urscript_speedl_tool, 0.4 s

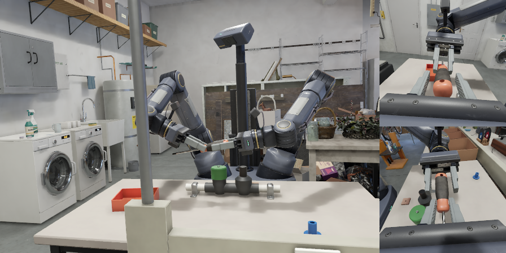R 36 178 1025, 86 47 -19, -21 0 -98, 26. L 81 175 1016, -97 15 20, 21 0 98, 53. Base. Camera 373, -1 10 99, 100 5 0

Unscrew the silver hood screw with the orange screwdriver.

speedl(in_tool([-0.002, -0.001, 0.002, 0.00, 0.00, 0.00]), a=5) # right
rq_move(135) # right
speedl(in_tool([0.000, 0.000, 0.000, 0.00, 0.00, 0.00]), a=5) # left
rq_move(200) # left
set_base([0.000, 0.000, 0.000])
